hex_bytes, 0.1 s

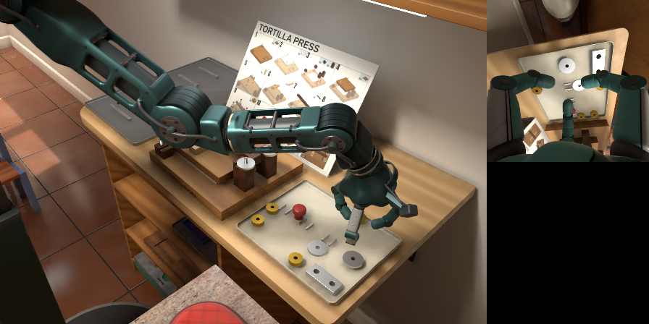R 212 617 589, 0 100 1, -100 0 -3, 45, tips 0 -31 137, 27 15 137, -26 15 137. Base. Camera 723, -1 61 79, 100 1 0

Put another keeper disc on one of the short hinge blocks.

80280087B800800800B1B800800800800800800800800800800800800
